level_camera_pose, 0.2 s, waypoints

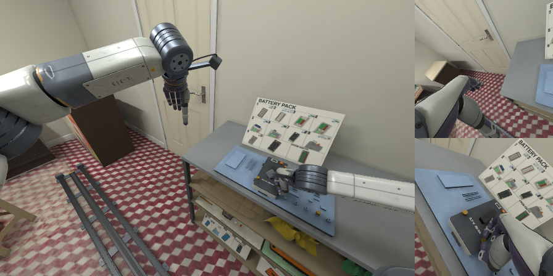R 298 515 353, -1 100 0, 20 0 98, 2, tips 14 34 106, 19 58 109, 7 45 62, -10 43 56, -22 42 51. L -83 214 446, 0 100 0, 23 0 -97, 96, tips 15 12 123, 21 -106 124, 4 -106 125, -13 -107 122, -28 -104 102. Base. Camera 556, 0 58 81, 100 0 0
R574629338499600500520500598002t500500500i500500500m500500500r500500500l500500500 L479553362500600500523500403096t500500500i500500500m500500500r500500500l500500500 B500500500

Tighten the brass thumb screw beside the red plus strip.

R575629338499600500545501589000t506523486i505479483m500499501l501499501 L479554362 B500500499
